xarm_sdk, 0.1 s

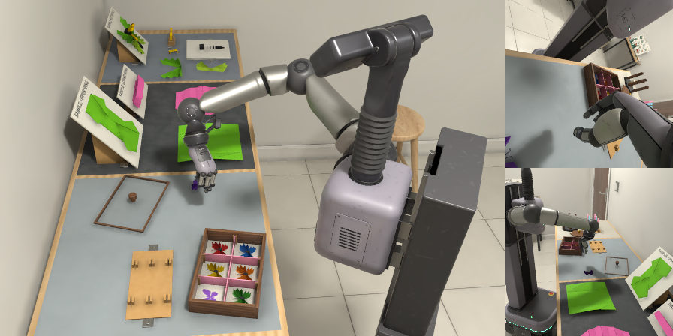R 468 -87 87, 16 5 -99, -82 56 -10, 11, tips 12 23 105, 12 56 105, 6 37 63, -8 34 55. Base. Camera -53 826 982, 30 -72 -62, -91 -41 3
arm.set_servo_cartesian([467.6, -87.2, 87.3, -173.9, 7.5, -123.8])
arm.set_gripper_position(114)
arm.move_thumb(12.4, 22.9, 104.6)
arm.move_index(12.4, 55.8, 105.3)
arm.move_middle(5.7, 36.8, 62.5)
arm.move_ring(-8.3, 33.9, 55.2)
base.move(0.0, 0.0, 0.0)

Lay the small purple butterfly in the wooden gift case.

arm.set_servo_cartesian([494.5, -125.1, 86.8, -178.7, 3.5, -134.8])
arm.set_gripper_position(112)
arm.move_thumb(12.6, 22.7, 104.6)
arm.move_index(12.3, 56.0, 105.3)
arm.move_ring(-8.3, 33.9, 55.3)
base.move(0.0, -0.1, 0.0)
